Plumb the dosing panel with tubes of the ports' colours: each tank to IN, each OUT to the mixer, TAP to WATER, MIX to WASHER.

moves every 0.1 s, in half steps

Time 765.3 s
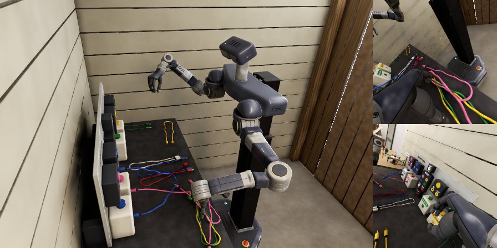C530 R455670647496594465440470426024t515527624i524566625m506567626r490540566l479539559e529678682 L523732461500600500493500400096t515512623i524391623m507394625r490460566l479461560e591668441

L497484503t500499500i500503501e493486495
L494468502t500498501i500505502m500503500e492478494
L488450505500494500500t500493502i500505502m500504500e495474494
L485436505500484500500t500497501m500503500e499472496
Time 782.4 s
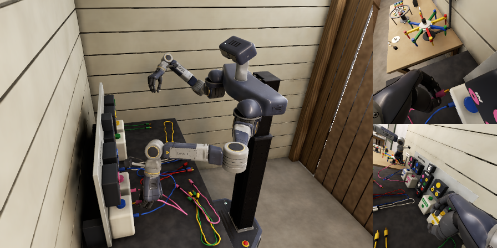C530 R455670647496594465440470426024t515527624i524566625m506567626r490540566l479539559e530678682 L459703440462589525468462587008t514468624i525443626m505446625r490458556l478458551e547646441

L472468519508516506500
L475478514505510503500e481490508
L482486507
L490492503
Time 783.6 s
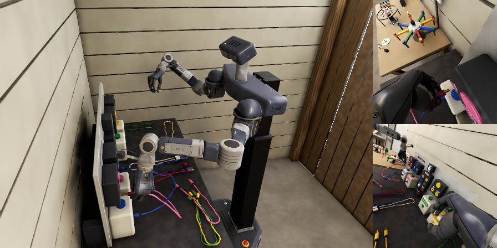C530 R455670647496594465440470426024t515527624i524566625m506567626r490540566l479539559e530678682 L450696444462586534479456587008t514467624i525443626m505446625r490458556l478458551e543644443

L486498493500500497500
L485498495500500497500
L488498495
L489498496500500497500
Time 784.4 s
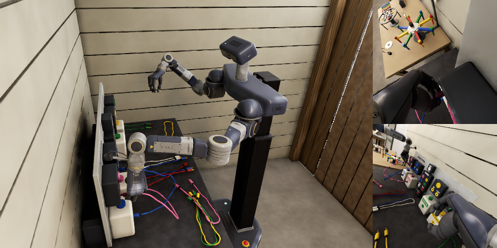C530 R455670647496594465440469426024t515527624i524566625m506567626r490540566l479539559e530678682 L446695442472589537475456587008t513467624i525444626m505445625r490458556l478458551e533644449

L493494501
hold
hold
L493496501
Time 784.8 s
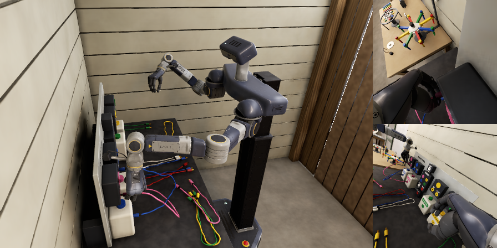C530 R455670647496594465440470426024t515527624i524566625m506567626r490540566l479539559e529678682 L446695442473589537474457586008t512467624i525444626m505445625r490458556l478458551e531643450

L489494502
L486494502
L484494503
hold
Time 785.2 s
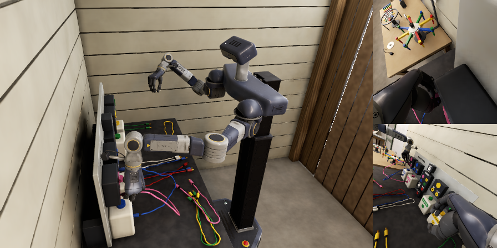C530 R455670647496594465440470426024t515527624i524566625m506567626r490540566l479539559e529678682 L445694442473589537474457586008t512467624i525443626m505446625r490458556l478458551e529643451

hold
L491496502500502503500
hold
hold
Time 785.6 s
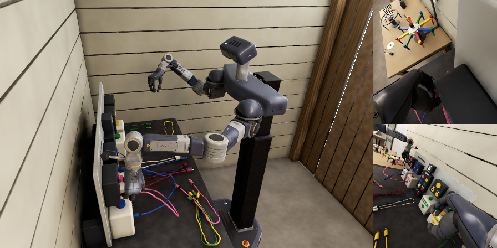C530 R455670647496594465440470426024t515527624i524566625m506567626r490540566l479539559e529678682 L445694442474589537474457586008t512467624i525443626m505446625r490458556l478458551e529643451

hold
L498498501t506470488i496516494m500515493r500499500
L506498500500500500500t506469487i496516493m500515492
L506500500t505477491i497511495m500509494r500501502l500501501
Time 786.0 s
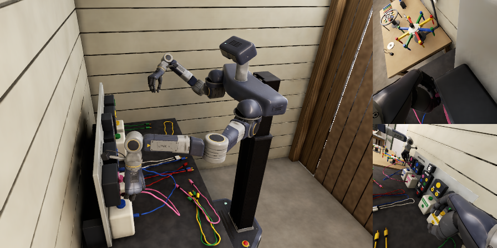C530 R455670647496594465440470426024t515527624i524566625m506567626r490540566l479539559e529678682 L445694442474589536474457587007t513467624i524444626m505446626r490457556l478458551e530643451

Lt503492497i499500498m501498498r500502506l501502505
L504498502t502502500i500493500m501491500r500501506l501503506
Lt502504500i500493500m501491500r500501504l501501507
Lt502505501i499494500m501492500r500500502
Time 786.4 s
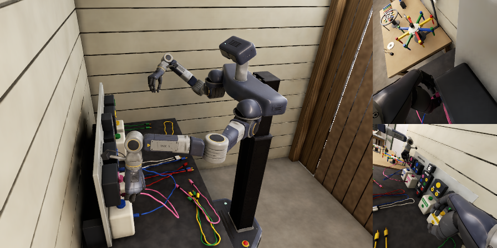C530 R455670647496594465440470426024t515527624i524566625m506567626r490540566l479539559e530678682 L445694442474589537474457587017t515469624i524437625m506437625r490459562l479461558e530643450

Li500498500m500497500r500500502
Lt500501500r500500502l500500501
Li500501500m500501500r500500502
L507498502501494502500r500500502
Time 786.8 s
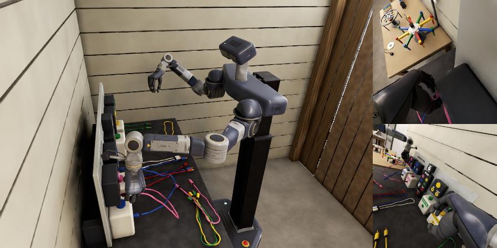C530 R455670647496594465440470426024t515527624i524566625m506567626r490540566l479539559e530678682 L445694442473589536474457586020t515471624i524436625m506435625r490459564l479461559e530643450

L512500505500486503500
L516502507500480503500r500501501e509494495
L518502508500478503500
L518500508500476503500
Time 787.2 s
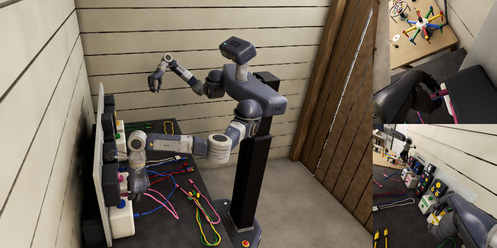C530 R455670647496594465440470426024t515527624i524566625m506567626r490540566l479539559e530678682 L448695444466589532462456581020t515470624i524436625m506436625r490460566l479461559e533642449

L515500508500478503500
L508502503501484502500
L501502502
hold
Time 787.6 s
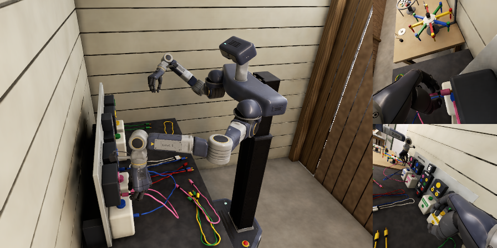C530 R455670647496594465440470426024t515527624i524566625m506567626r490540566l479539559e530678682 L448695444462588529454456577020t515470624i524436625m506436625r490460566l479461559e534642448

L503500500500500500500
hold
Lt500496500i500505500m500504500
hold
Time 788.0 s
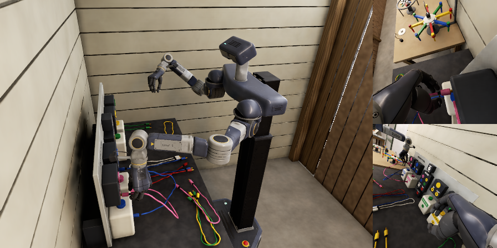C530 R455670647496594465440470426024t515527624i524566625m506567626r490540566l479539559e530678682 L449695444463588528454456577016t515469624i524438626m507437625r490460566l479461559e534643448

Lt500496500i500505500m500505500
Lt500496500i500505500m500505500
Lt500496500i500505500m500505500
Lt500496500i500506500m500506500
